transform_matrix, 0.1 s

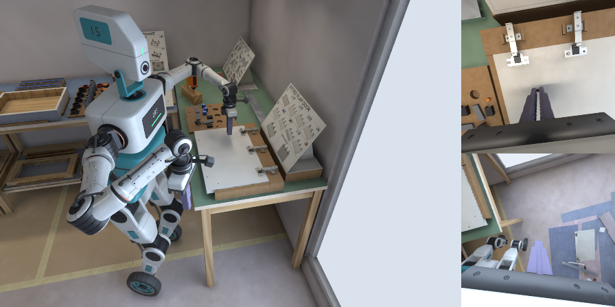R 378 -340 279, 0 0 -100, 0 -100 0, 0. L 385 356 90, -1 0 -100, 40 -92 -1, 8. Base. Camera 636 -933 1028, -14 76 -64, 98 19 1
right matrix: 1.000 0.000 0.003 0.378 0.000 -1.000 -0.004 -0.340 0.003 0.004 -1.000 0.279; gripper: 0.000
left matrix: 0.917 0.399 -0.008 0.385 0.399 -0.917 0.002 0.356 -0.006 -0.005 -1.000 0.090; gripper: 0.008
base: 0.000 0.000 0.000

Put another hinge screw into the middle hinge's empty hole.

right matrix: 1.000 0.000 0.002 0.379 0.000 -1.000 -0.003 -0.340 0.002 0.003 -1.000 0.279
left matrix: 0.918 0.397 0.000 0.426 0.397 -0.918 0.001 0.326 0.001 -0.001 -1.000 0.091; gripper: 0.000
